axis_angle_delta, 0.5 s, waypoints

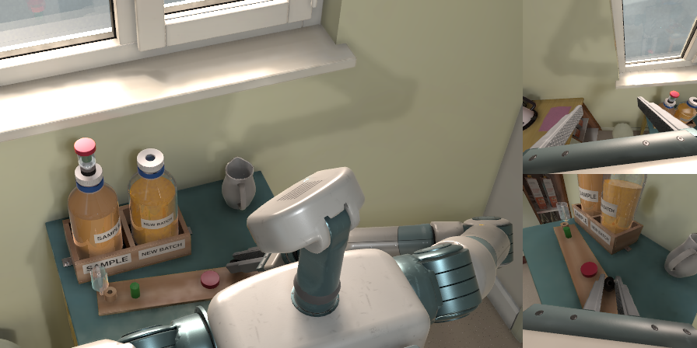R 558 -74 35, 54 54 -64, 70 -71 0, 24. L 478 518 625, 79 15 -59, 15 -99 -5, 128. Base. Camera -583 375 1598, 64 -28 -72, -36 -93 5

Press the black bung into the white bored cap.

right position: 0.2 0.1 2.1; rotation: -0.06 0.04 1.00 0.2; gripper: 1.8
left position: 0.0 0.0 0.0; rotation: 0.93 0.35 -0.08 0.1
base: 0.0 0.0 0.0
